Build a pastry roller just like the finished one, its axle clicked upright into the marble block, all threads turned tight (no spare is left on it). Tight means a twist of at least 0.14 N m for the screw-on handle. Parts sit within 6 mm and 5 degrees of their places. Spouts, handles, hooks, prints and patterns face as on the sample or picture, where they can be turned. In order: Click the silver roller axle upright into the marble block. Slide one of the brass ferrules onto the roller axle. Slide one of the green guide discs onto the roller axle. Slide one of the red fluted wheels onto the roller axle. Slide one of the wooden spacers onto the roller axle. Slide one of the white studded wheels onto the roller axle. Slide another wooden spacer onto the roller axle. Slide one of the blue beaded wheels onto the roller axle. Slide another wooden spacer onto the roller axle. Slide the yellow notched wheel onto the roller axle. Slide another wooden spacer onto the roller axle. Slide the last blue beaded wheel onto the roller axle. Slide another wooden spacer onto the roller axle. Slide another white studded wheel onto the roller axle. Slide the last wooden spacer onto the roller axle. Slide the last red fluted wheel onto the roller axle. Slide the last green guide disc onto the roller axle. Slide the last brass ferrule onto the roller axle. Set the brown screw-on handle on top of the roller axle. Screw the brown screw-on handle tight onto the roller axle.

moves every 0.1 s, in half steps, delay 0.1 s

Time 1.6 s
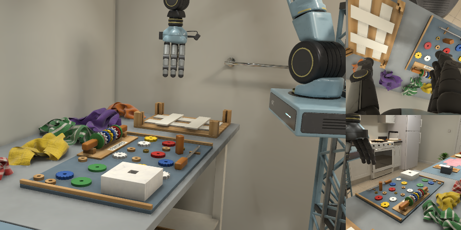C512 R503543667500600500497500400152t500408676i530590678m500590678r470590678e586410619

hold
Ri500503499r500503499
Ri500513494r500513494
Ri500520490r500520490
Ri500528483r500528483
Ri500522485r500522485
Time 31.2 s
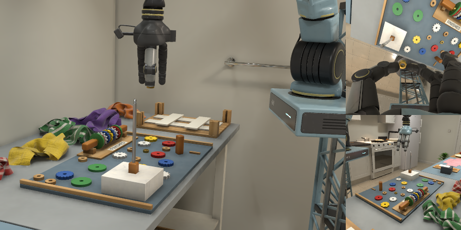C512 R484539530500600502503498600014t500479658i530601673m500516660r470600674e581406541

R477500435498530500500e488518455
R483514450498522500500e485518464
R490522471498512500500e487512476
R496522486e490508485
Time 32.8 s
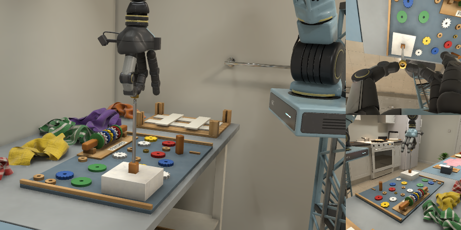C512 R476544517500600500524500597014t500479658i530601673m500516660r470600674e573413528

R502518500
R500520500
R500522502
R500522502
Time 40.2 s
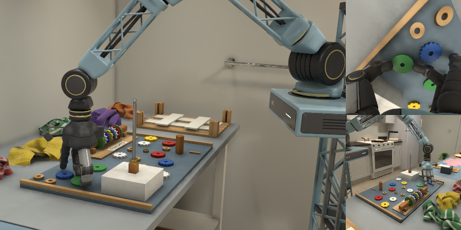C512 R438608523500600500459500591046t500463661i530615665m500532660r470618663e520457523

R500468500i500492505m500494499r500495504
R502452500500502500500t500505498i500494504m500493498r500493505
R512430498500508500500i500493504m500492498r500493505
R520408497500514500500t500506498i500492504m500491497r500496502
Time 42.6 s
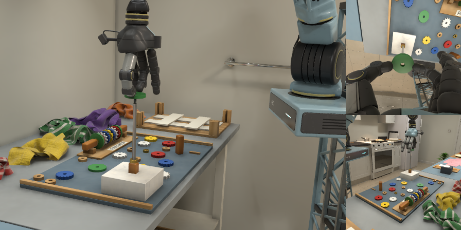C512 R476543517500600500524500597046t500463660i530595676m500532661r470597676e573413528

R498500500
R498502500
R500508500
R500514500
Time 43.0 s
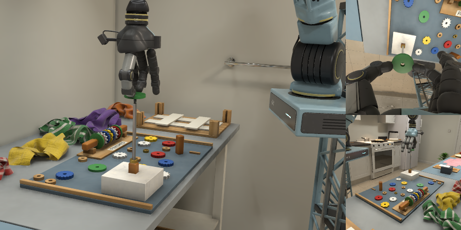C512 R476544517500600500524500597046t500463660i530595676m500532661r470597676e573413527

R500518500
R500520500
R500522502
R500522502
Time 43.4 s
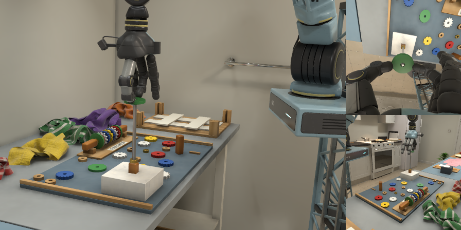C512 R476548517500600500524500597046t500463660i530595676m500532661r470597676e572414526

R500514500
hold
hold
R500508500499500494500
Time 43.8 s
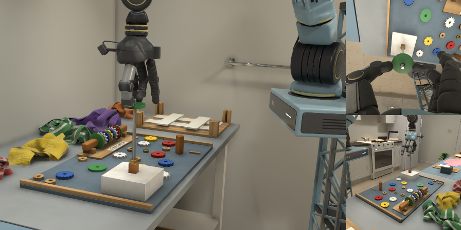C512 R476550517500600500524500597046t500463660i530595676m500532661r470597676e570415525

R498520500496500486500
R494532501493500479500
R494540503492500471500e429544482
R494546503491500467500
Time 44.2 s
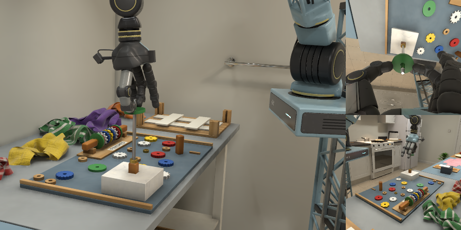C512 R476555517512599497524500597046t500463660i530595676m500532661r470597676e564418524

R494548501491500467500
R494548503491500467500
R496548503491500467500
R496550501492500471500
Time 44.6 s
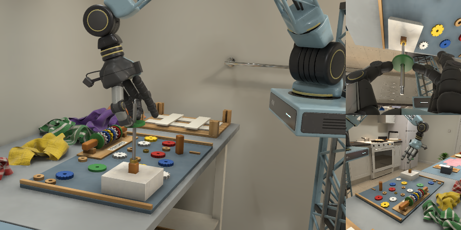C512 R475564517536593492524500597046t500463660i530595676m500532661r470597676e547430521

R498552500493500477500
R498558502496502486500
R500564500
R500560502
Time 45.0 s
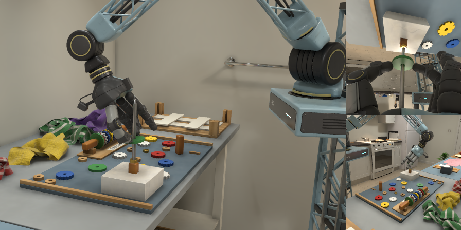C512 R475576517549587488524500597046t500463660i530595676m500532661r470597676e533443521

R500550502
R500538500
R500526500
hold
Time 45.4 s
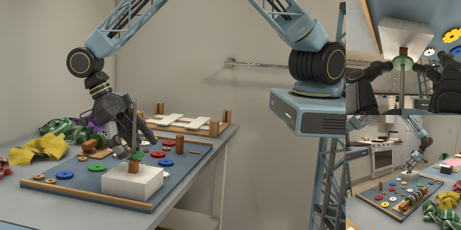C512 R475586517549587488524500597046t500463660i530595676m500532661r470597676e528449520

hold
hold
R500500500
Rt500503499m500496499
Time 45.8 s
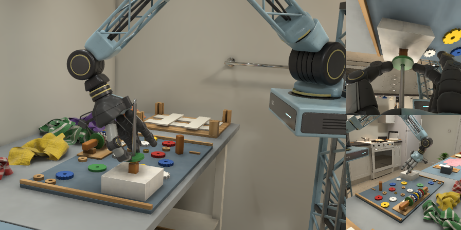C512 R475587517548587488524500597046t500463660i530595676m500532661r470597676e528449519

R500498500t500499500m500499500
Rt500499501m500501500
hold
R490496503t500499502i500502499m500502500r500502499
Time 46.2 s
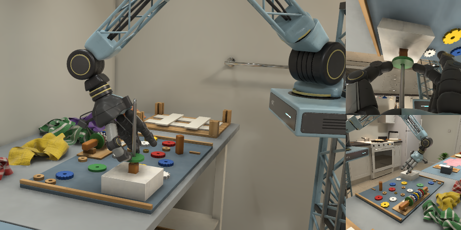C512 R475586517548587488524500597047t500462660i530595676m500532661r470597676e528449519

R471490508t500495507i500515492m500507506r500514492
R459484522t500493510i500519489m500509510r500520487
R453482539502502502500t500495507i500519488r500520487
R470488559503506506500i500516489r500513490e492498517
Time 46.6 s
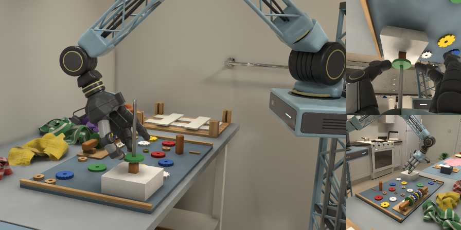C512 R469584520548587488524500597061t500457668i530609669m500541668r470612667e525451521

R501500577503510510500t500500499i500512491m500500501r500509493
R525508591506514511500t500499500i500507494
R534510598508514513500t500501498i500503497r500503497
R536512600508514513500r500501499
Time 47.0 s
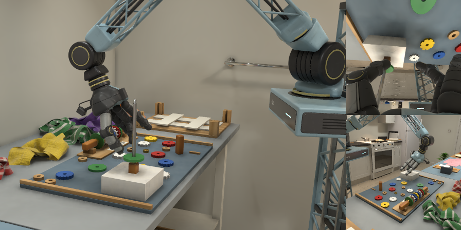C512 R469584538541590487532498595064t500455670i530622659m500542671r470624658e526448526

R538512598508514513500i500505496r500501499
R538512600510514513500r500504496
R538512600510514513500i500503497
R536512598508514513500e510480527
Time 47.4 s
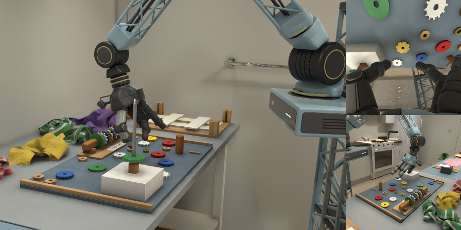C512 R477587559531594489542497590062t500456668i530625657m500542671r470622659e529440533

R536514600508514513500e506482529
R538514598508514511500r500503497
R538512598510514511500
R536514600510514513500r500503497
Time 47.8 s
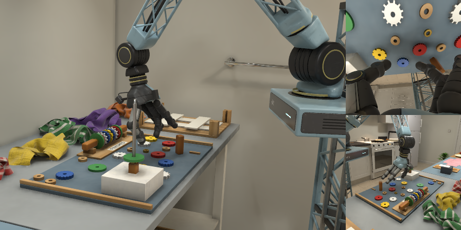C512 R484590580521597490552497585062t500457668i530625657m500542671r470622660e530436541

R536514598508514513500
R538512600508514513500
R538512598510514513500r500503497
R538514596510514511500
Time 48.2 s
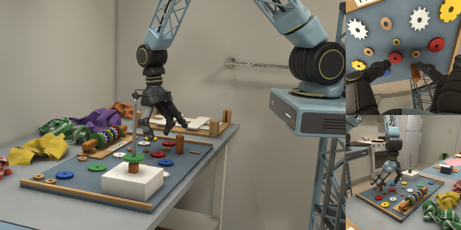C512 R492594602511599494561498579062t500457668i530625657m500542671r470621660e530433552

R536514598508514511500
R533518588508512511500r500503497
R528526569505510509500
R516530544505506505500r500503497
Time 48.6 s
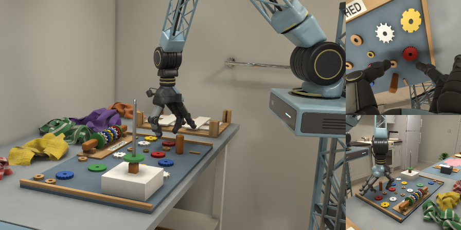C512 R499597622502600498569500573062t500457668i530625657m500542671r470619662e529431566

R507532521503504504500r500503497e483516525
R503524506r500506494e485514510
Re492508503
R500502500r500507494
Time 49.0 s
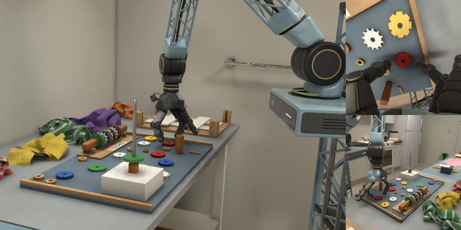C512 R500603626500600500571500571062t500457668i530625657m500542671r470618663e526434574

hold
Rr500503497
R500508500t500503495m500496495r500503497
R500520500t500505492m500495492
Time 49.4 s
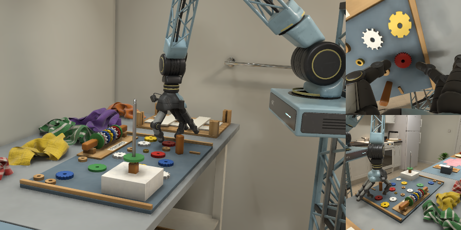C512 R501604626500600500571500571060t500457667i530625657m500541670r470621661e526435574

R500526500m500495492
R500522500m500496494
R500516498t500501498m500495497
R500510500t500501498m500495498
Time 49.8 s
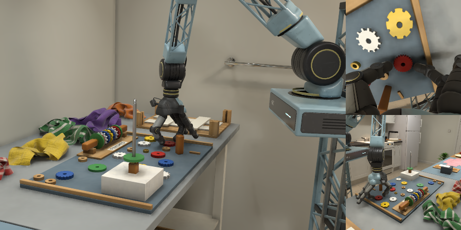C512 R500608626500600500571500571049t500462660i530625657m500535661r470621660e524437576

R500506500t500501498
Rt500502500m500500499
Rt500499504m500499500
Rt500501503i500497503m500495499r500502499
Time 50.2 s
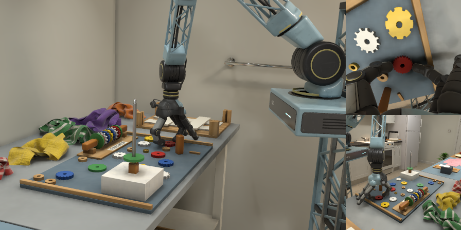C512 R500609626500600500571500571045t500463658i530625657m500532660r470621660e523438577

Ri500493506r500499501
R500498500t500503499i500493506m500494498r500496503
R500496500i500493505m500495499r500494504
R500494500t500504498i500493505r500495504
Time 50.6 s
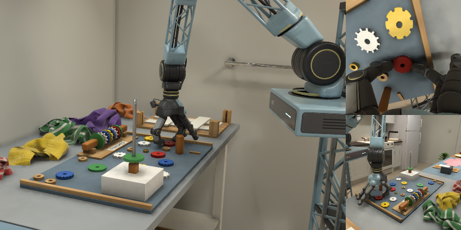C512 R500609626500600500571500571043t500463660i530619662m500530659r470619662e523438577

R500490500i500493505m500496499r500493505
R500486500t500504498i500492505m500495499r500492505
R500478498i500492505m500494498r500493505
R499464496t500505497i500492505m500493498r500492505
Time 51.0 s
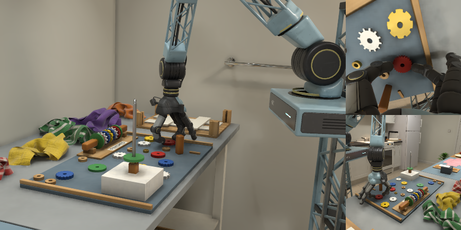C512 R500606626500600500571500571042t500464659i530610668m500530660r470610668e524436576

R495450480500496500500i500492505r500492505
R490440457500492500500i500492505r500493504
R485438435502490498500i500493504m500493498r500494503
R481442420502490498500r500495503
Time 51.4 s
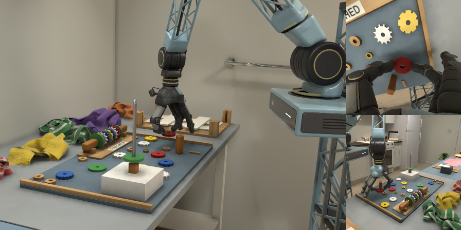C512 R499595620499600500568500573041t500465658i530600674m500529660r470602673e531430568

R480446412500488500500m500492497r500495502
R480446412500486500500
R480446412500486498500
R479446410500488498500i500499500r500498501
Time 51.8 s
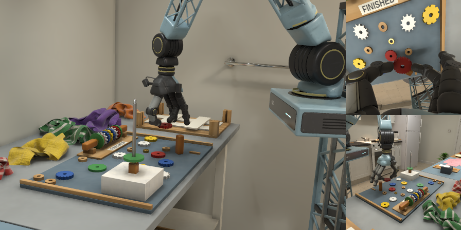C512 R495583601500600501561500579041t500465658i530597676m500529660r470596675e542422553

R480446412498488500500
R480446414498486500500i500498500
R478446414500486500500
R478446412500488500500
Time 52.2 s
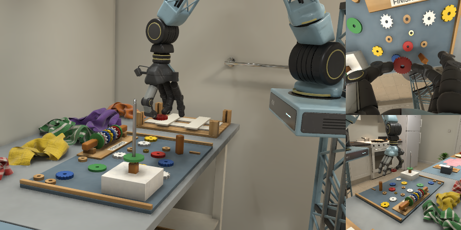C512 R491571582500600500553500585041t500465658i530595676m500529660r470595676e555416542

R479446410498488498500
R480446412498488498500
R478448414500486500500
R480448412500486500500
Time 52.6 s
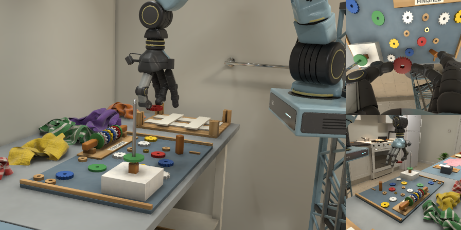C512 R485558560500600501544499590041t500465658i530595676m500529660r470595676e568412535

R480446412498488500500
R478446412498488500500
R480446412500486500500e526498480
R480446412500486500500e523500479
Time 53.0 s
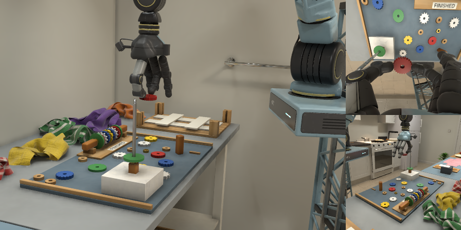C512 R482548544500600500536500593041t500465658i530595676m500529660r470595676e574411533

R480452412498488500500
R478462414498488498500
R481482424500488498500
R485504437500492500500
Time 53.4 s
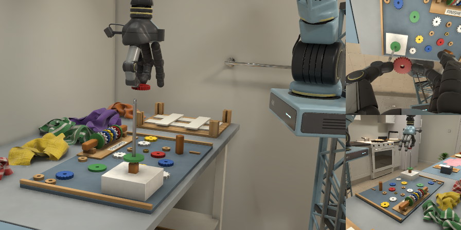C512 R477538525500600501527499596041t500465658i530595676m500529660r470595676e577411528

R492520459498496500500
R495524480498498500500
R497520494
hold
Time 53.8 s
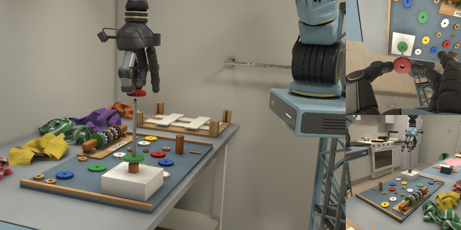C512 R476542517501600501524499597041t500465658i530595676m500529660r470595676e575414523

hold
hold
hold
R498502502
R496502503
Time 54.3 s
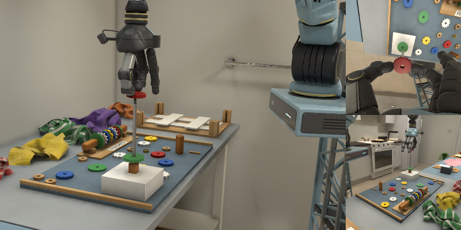C512 R476543517500600500524500597041t500465658i530595676m500529660r470595676e574414523

R496502503
R498504502
R500510502
R500516500
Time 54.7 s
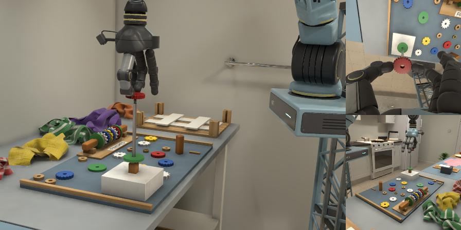C512 R475544518500600500524500597041t500465658i530595676m500529660r470595676e574415523

R500526500
R500532500
R498536500497502492500
R498538500494502483500
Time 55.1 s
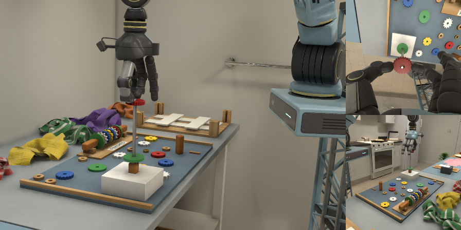C512 R475550518501600500524500597041t500464658i530595676m500529660r470595676e569418520

R496544503490504473500
R496548503489506467500
R496550503489508465500
R496552503489508463500
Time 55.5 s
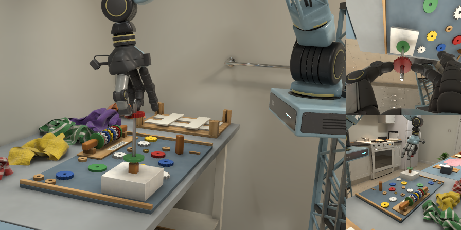C512 R475558518518598495527500596041t500464658i530595676m500529660r470595676e557424519

R499552504487506463500e409570497
R498552502487506467500e415570500
R498556500493506477500
R500560502496504488500
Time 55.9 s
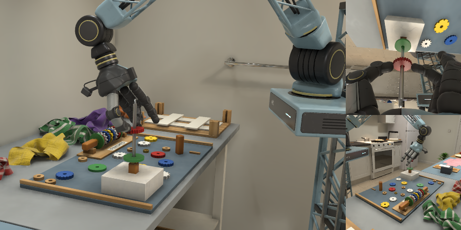C512 R475569518542590486532500595041t500464658i530595676m500529660r470595676e539439518

R500560502497500496500
R500556500
R500544500
R500528500
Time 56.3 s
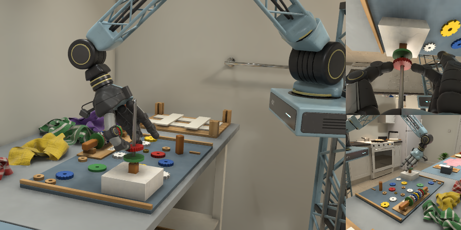C512 R475581518547586483533500594041t500464658i530595676m500529660r470595676e530448517

R500512502
hold
hold
hold
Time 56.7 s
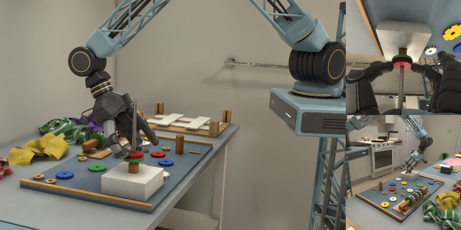C512 R475585518547587483533500594041t500464658i530595676m500529660r470595676e529450517

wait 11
Rm500494498
R500500500t500502499m500498499
Rt500500501m500500501
R498498500t500499501m500501500
R481492507t500498502
R462486517t500498503i500504498m500503500r500504498
R453486537503500504500t500494509i500516491m500509506r500516491
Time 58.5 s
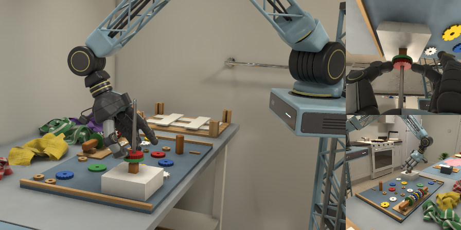C512 R473584518547587483533500594043t500463659i530595676m500529660r470595676e528450518

R457492554503500510500t500496508i500520489m500509507r500517491
R480504575504500516500t500498504i500517490r500516490
R503518592507498523500t500501499i500512492r500515489e516472514
R520528600510498527500t500500498i500510492r500512490e524466511
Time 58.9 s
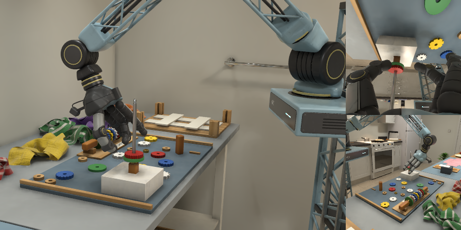C512 R465584532540591486533500594057t500458667i530615665m500539667r470613666e527448523

R524530600510498527500t500500498i500508493r500509493e524464515
R525532604510496527500
R525532604510496529500i500503498r500502498
R524530602512498529500
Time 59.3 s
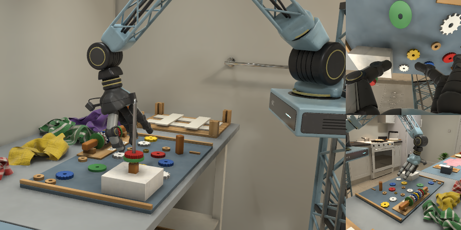C512 R469591554521597492531501595057t500459665i530624657m500539667r470625657e530441528

R524532600512498527500
R520536584509498523500r500505496
R515540565506500517500r500505496
R509538537506500511500
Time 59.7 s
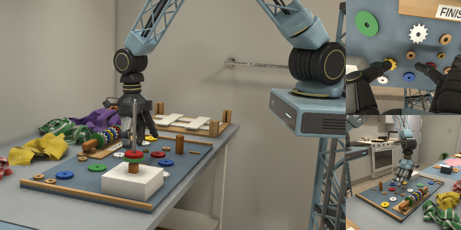C512 R472597572505600498529501596056t500459665i530625657m500539667r470621661e530438535

R504534516r500502498
R502520502
hold
hold
